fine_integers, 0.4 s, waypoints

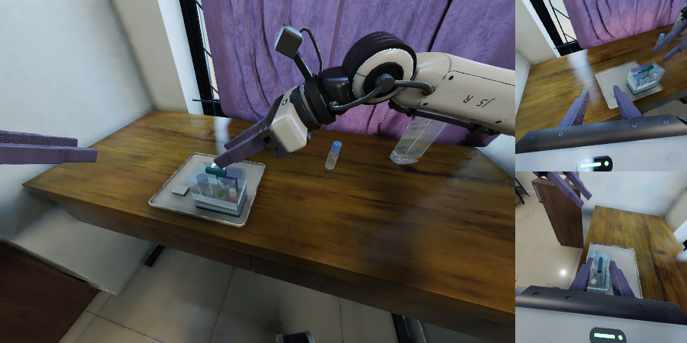R 439 23 176, 28 74 -62, 94 -35 1, 40. L 444 290 202, 67 -47 -57, -57 -82 0, 59. Base. Head -6 42. Camera 153 -9 380, 74 -8 -67, -10 -99 0
43878,2276,17558,-20148,-13948,-9876,3970,44415,28964,20161,24464,-7710,12757,5936,0,0,0,-1048,7323

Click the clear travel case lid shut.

40842,-3227,21646,-20141,-13969,-9841,3970,44407,28959,20158,24473,-7708,12757,5936,-8,-4,-3,-1058,7319
